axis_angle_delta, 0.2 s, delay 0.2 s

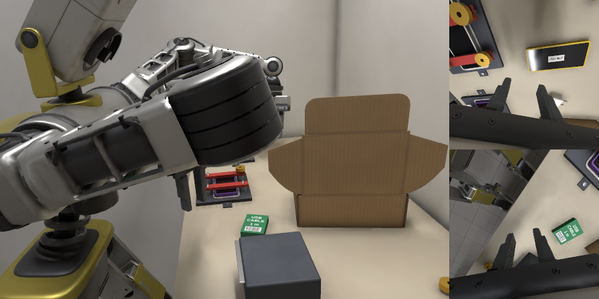R 240 -20 112, 0 0 -100, 62 79 0, 32. L 447 405 93, -9 -23 -97, 94 -35 0, 46. Base. Camera 333 -579 423, -4 94 -35, 100 1 -9

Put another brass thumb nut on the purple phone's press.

left position: 5.2 6.2 -0.1; rotation: -0.12 -0.01 0.99 47.9
